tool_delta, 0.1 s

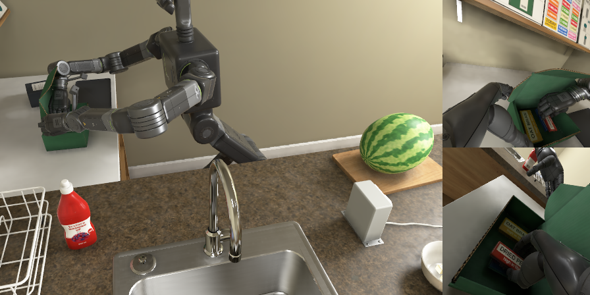R -653 867 1374, -1 100 -1, 13 0 -99, 31, tips 15 22 124, 20 68 125, 4 68 125, -13 68 121, -27 64 109. L -585 747 1183, -18 57 80, 98 1 22, 96, tips 15 12 123, 21 -109 123, 4 -108 125, -12 -107 121, -28 -104 103. Base. Camera 1740, 1 59 81, 100 -2 0

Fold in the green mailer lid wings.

R501499512501501500485t501519495i501490497m500495498r500498499l500500500 L507514512500500499500t500500501i500504502m500502500l500501501 B500500500
